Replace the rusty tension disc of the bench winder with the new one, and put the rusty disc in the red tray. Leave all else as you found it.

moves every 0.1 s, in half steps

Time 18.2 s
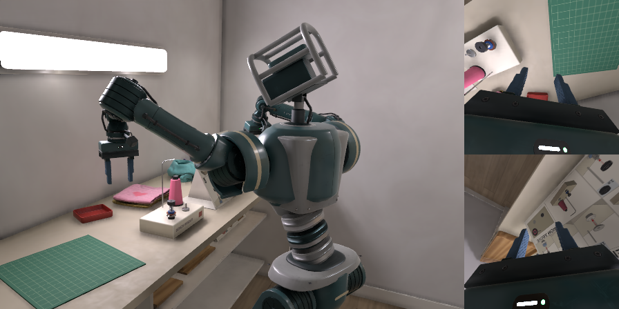C512 R526580658486595526413501450054e605551633 L416588531501600502414502449054e439515463

R558508481498512499500
R565510479498514499500
R568510478498516499500
R570510477496516499500
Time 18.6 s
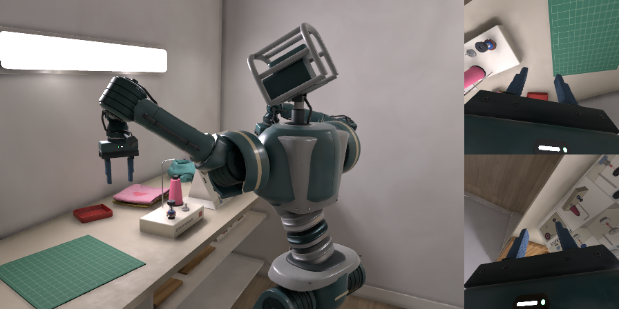C512 R540582653488596526409500460054e617553629 L416588531501600502414502449054e439515463

R573510476496516499500
R572510473496516499500
R571512475496516499500 L500500500500502500500
R572512477496514499500
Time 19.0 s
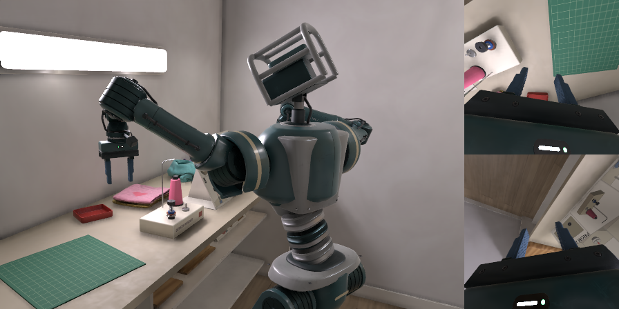C512 R555584647492596525404500471054e630554622 L416588531501600502414502449054e439515463

R571512475496514499500
R570512472498516499500
R572510473498516499500
R571510475496516499500
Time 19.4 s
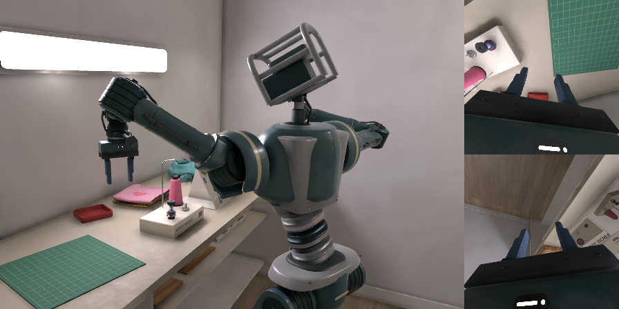C512 R571587642495597525402500482054e643556611 L416588531501600502414502449054e438515463

R569510474496516499500
R567510475496516499500
R561510480498514499500e539510446
R551508483498510499500e529512455 Le503494503
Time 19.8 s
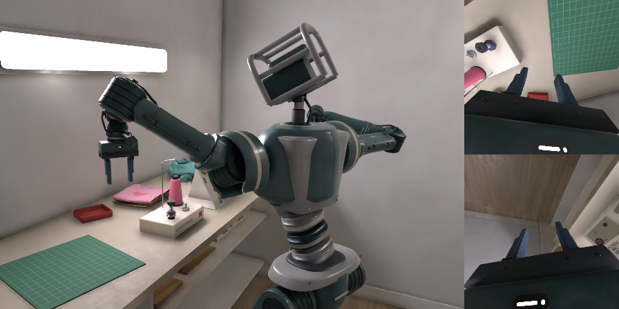C512 R585589637498597523400500493054e653557599 L416588531501600502414502449054e439516463

R535506487499506497500
R520504492498504499500
R508504496
R503502499500502500500
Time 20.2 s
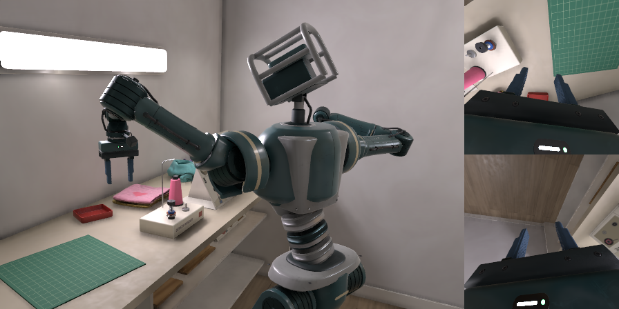C512 R590590634499598522400500497054e656559594 L416588531501600502414502449054e439515463

hold
hold
hold
B500499501
B500497503
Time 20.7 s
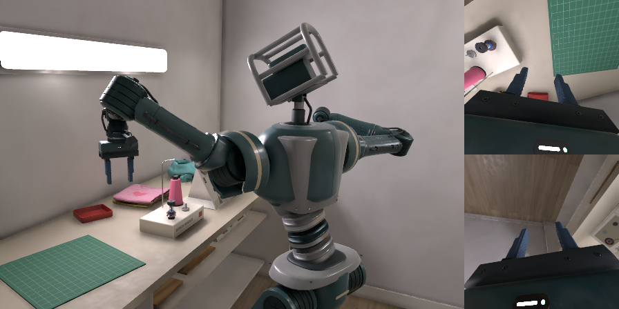C512 R590590635500597522400500497054e656559594 L416588531501600502414502449054e439515463

B499495505
B499493507
B499490509
B499488511
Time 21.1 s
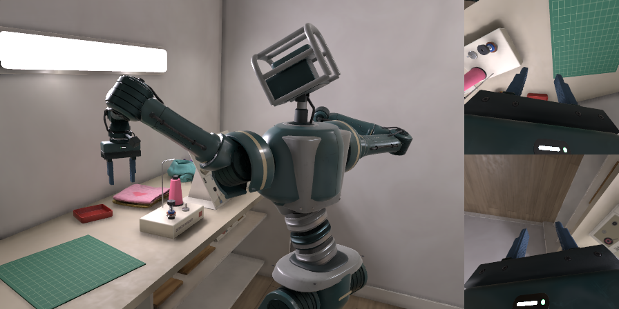C512 R590590637499597522400500495054e657559597 L419588530501600502415502447054e443515463

B499487512
B498485514
B498483517
B498481519
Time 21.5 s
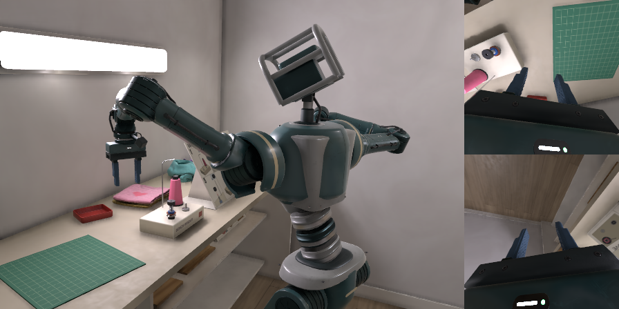C512 R590590643498597522401500490054e659559606 L424588528501600502418502443054e450515462

B498479520
B498477521
B498475523
B497474525
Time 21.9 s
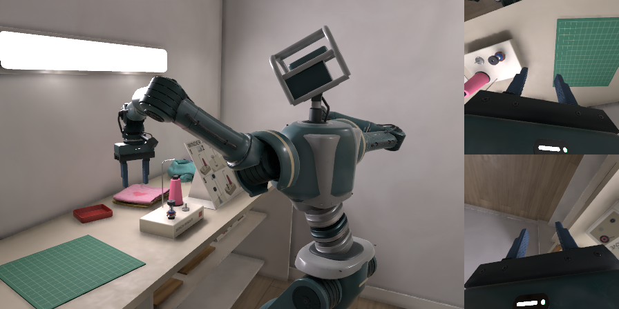C512 R589590651497597522401500483054e660559618 L431588525501600502422502438054e461515461

B497473527
B497471528
B497469529
B497468530
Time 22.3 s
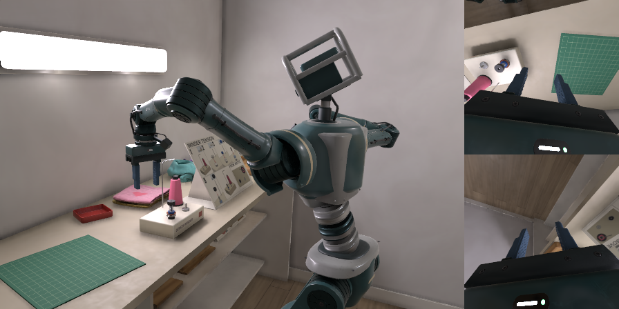C512 R588590661495597522403500475054e661559634 L441588522501600502427502432054e476515461

B497466533
B497465534
B497464534
B497463535
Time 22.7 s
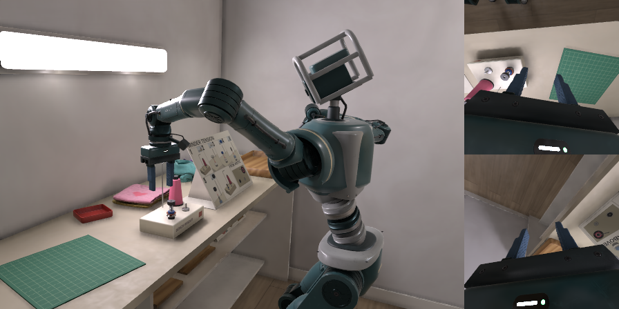C512 R584590673493597521406500465054e660559653 L453588520501600502435502424054e494515462

B497462536
B497462537
B497461538
B497460538
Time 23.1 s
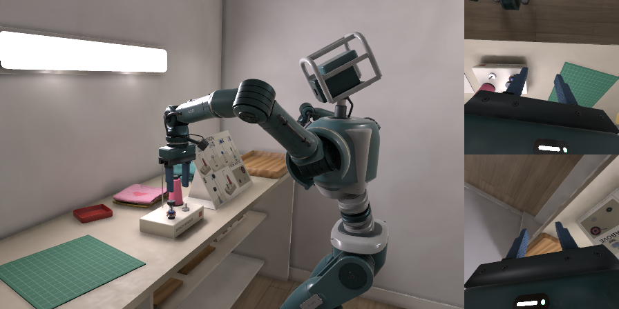C512 R579590686490597520411500455054e657559674 L466588519500600502443502418054e512515466

B496459538
B496460538
B497459539
B497459539
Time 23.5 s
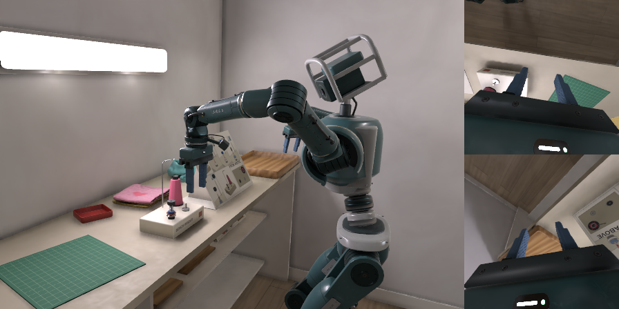C512 R573590699488597519417500445054e651559696 L480588519500600502453502412054e532515473

B497459539
B496460539
B496459539
B497460539
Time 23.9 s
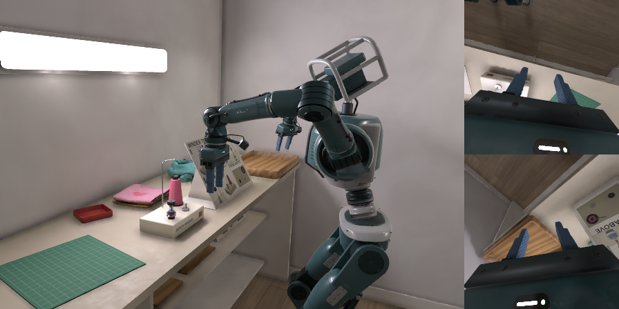C512 R565590711486597517424500435054e643559717 L493588521500600502464502407054e551515481

B497460538
B497460538
B496461537
B497462536
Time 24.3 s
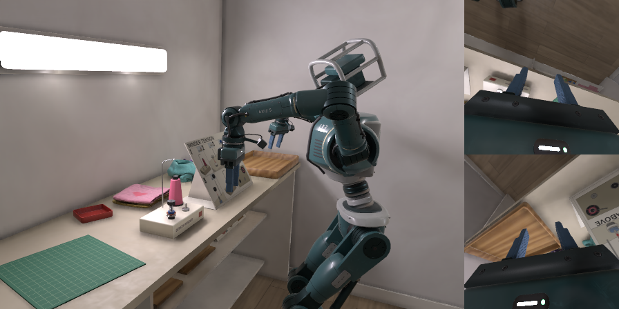C512 R557590720484597516431500428054e632559737 L505588525500600502474502403054e568515492

B497463535
B497464535
B497464535
B497466533
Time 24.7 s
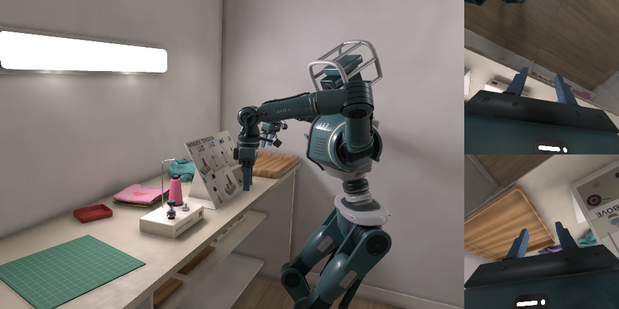C512 R546590730482597514440500420054e621559754 L518588530499600502486502401054e583515503

B497467531
B497468530
B497470529
B497471528
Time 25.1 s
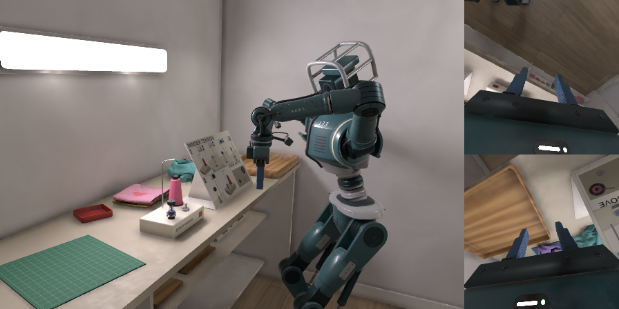C512 R537590736481597512447500415054e609559767 L527588535499600502495502400054e595515514

B497473526
B498474525
B498476523
B498477522
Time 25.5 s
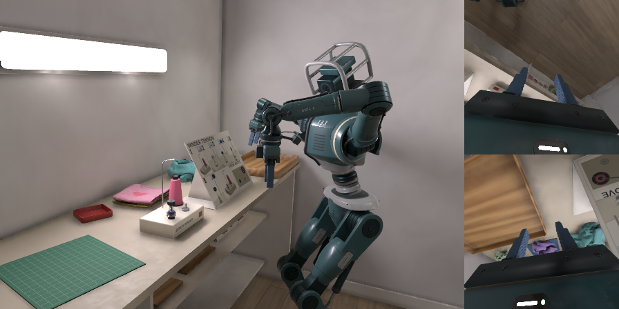C512 R529590741480597511453500411054e599559778 L534588539499600502502502400054e604515524

B498479520
B498481518
B498483516
B498485514
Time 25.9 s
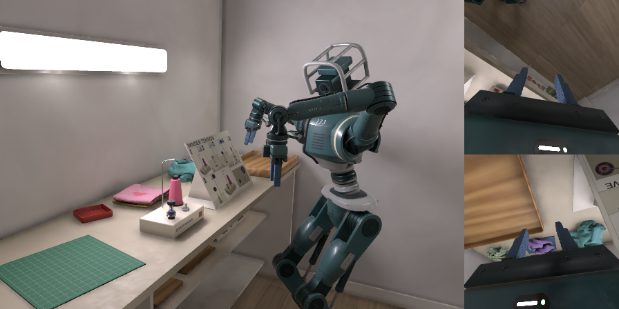C512 R524590744480597510458500409054e591559785 L539588543499600502507502400054e610515532

B498487513
B499489511
B499491508
B499493506
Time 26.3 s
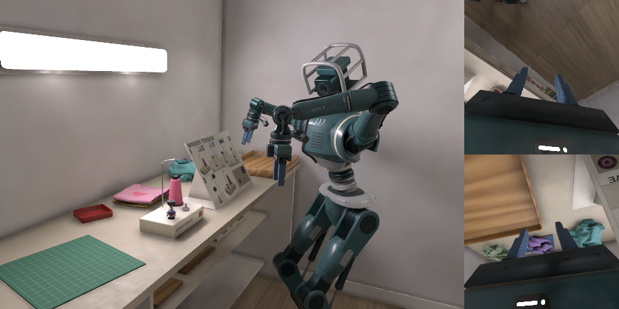C512 R521590746480597509461500408054e586559789 L542588545499600502510502401054e613515537

B499496504
B500498503
hold
hold
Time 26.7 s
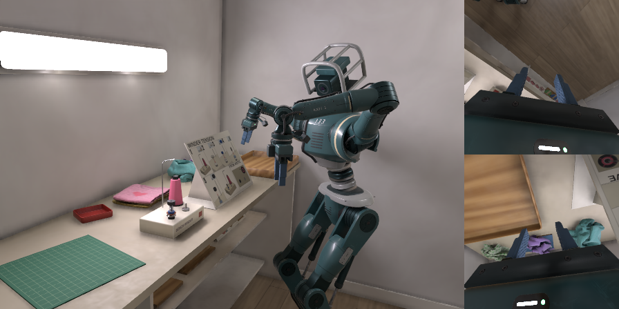C512 R520590746480597509462500408054e584559789 L543588545499600502511502401054e614515538

hold
hold
R495502502500504500492
R487506506500508500500
R474510512500514500500
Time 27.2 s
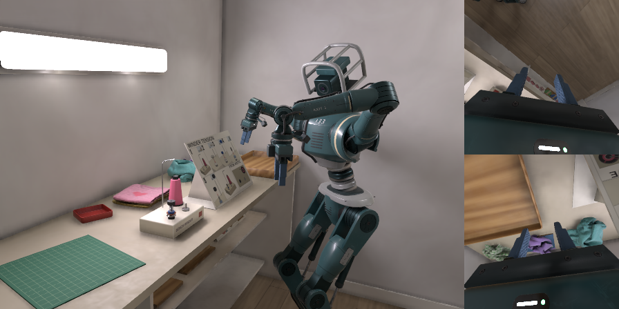C512 R519591747480597509459500409046e583558789 L543588545499600502511502401054e614515538

R466514517500520500500
R456516520500528500500
R452518521500532500500
R449520522500532500500
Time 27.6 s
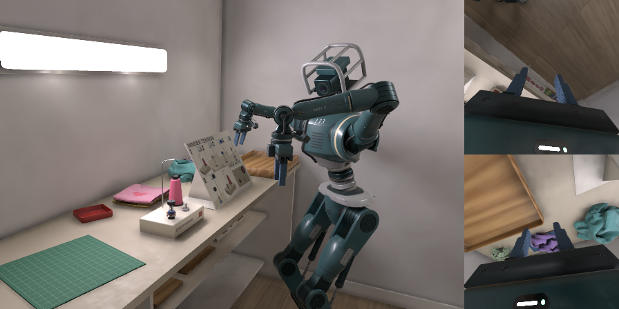C512 R511593750482598512445500417046e577557789 L543588545499600502511502401054e614515538

R449520524500532500500
R447518523502532501500
R449518522502532501500
R451520523499532502500
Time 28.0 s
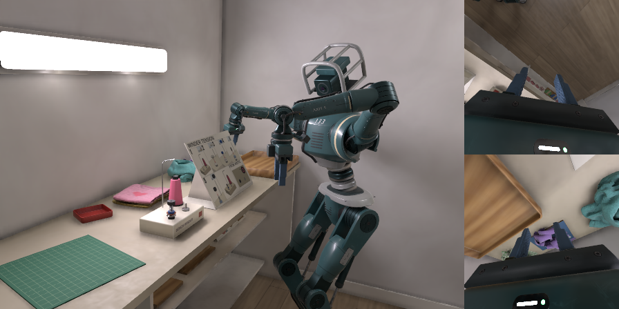C512 R499598755486598517424501435046e567557786 L543588545499600502511502401054e614515538

R451520523499532502500
R452518521502532501500
R452518521502532501500
R452520521500532500500
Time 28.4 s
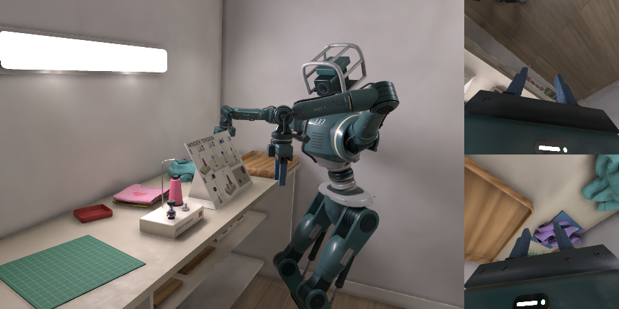C512 R488602759491597520411501455046e558557783 L543588545499600502511502401054e614515538

R454520521499530502500
R459518519499528502500
R464516517500524500500
R472510511502516501500
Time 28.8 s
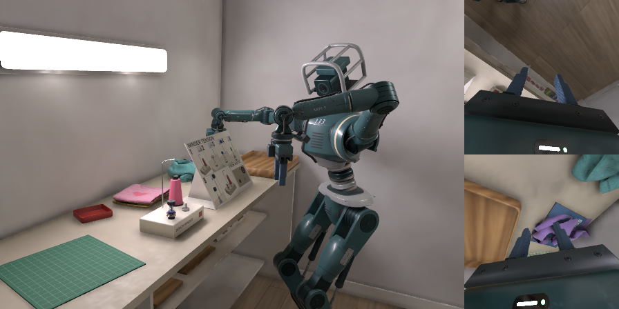C512 R479606763495598521403501475046e550559779 L543588545499600502511502401054e614515538

R483506506502510501500
hold
R497502501
hold
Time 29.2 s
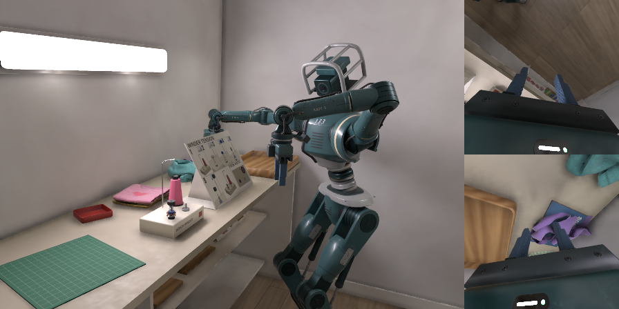C512 R477607764496597522402501479046e548559778 L543588545499600502511502401054e614515538

hold
R497500501500502500500
R492502505502506501500
R482508508504512501500
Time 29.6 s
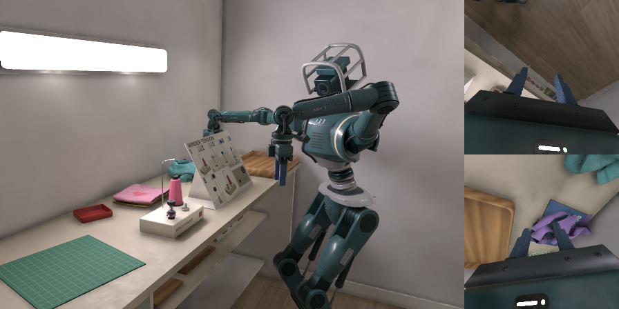C512 R475608765496597523402500482046e547559777 L543588545499600502511502401054e614515538

R474514512504516499500
R469516514504518499500e470498478
R467516515506520500500
R465516515506520502500
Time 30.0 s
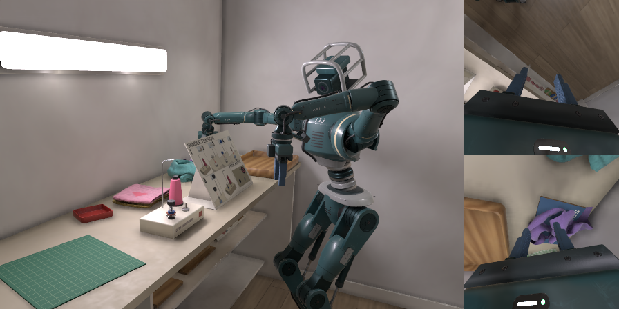C512 R468611768500596527400501497046e541559772 L543588545499600502511502401054e614514538

R467518515506520500500
R467516515506520500500
R467514515506520500500
R470518517506520502500
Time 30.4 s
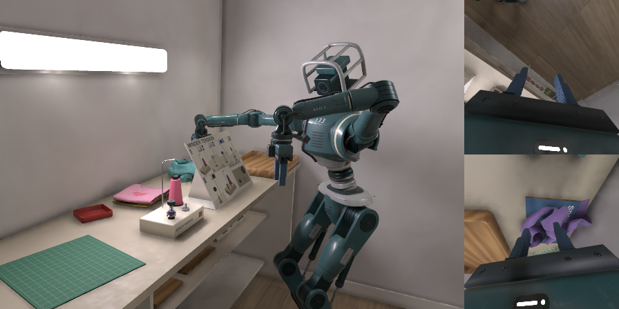C512 R462614770504595530401501510046e532561765 L543588545499600502511502401054e614514538

R476522519506516502500
R483526524504514499500
R490530526503512499500
R493532525502510501500
